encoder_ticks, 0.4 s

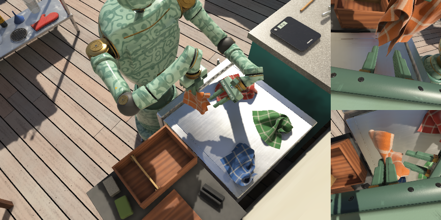R joints 99 15 -72 99 140 -136 -44, 450 -23 233, 9 1 -100, 1 100 1, 4. L joints 56 17 -29 79 134 -117 -25, 509 40 145, -26 -83 -49, -95 30 1, 32. Torso joints 307. Base. Camera 901 -426 1177, -43 23 -87, 63 77 -10
3180,2216,1227,3180,3641,500,1544,4,2681,2238,1719,2950,3574,720,1767,32,307,0,0,2048

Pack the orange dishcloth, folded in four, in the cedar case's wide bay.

3180,2216,1227,3180,3642,499,1544,2,2673,2236,1720,2954,3567,724,1762,32,307,0,0,2048
